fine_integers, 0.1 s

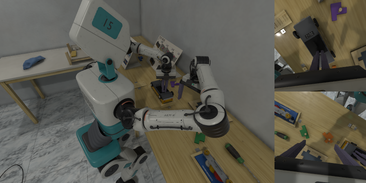R 400 -299 934, 0 0 -100, 0 100 0, 128. L 457 -54 848, 0 0 -100, 76 -65 0, 8. Base. Camera -156 -571 1506, 44 62 -65, 79 -61 -5
39962,-29914,93371,5,31415,3,12800,45722,-5421,84802,28488,13224,44,786,0,0,0

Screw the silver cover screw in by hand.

39940,-29890,93390,5,31415,3,12800,45722,-5418,84905,30835,5938,39,0,16,8,2
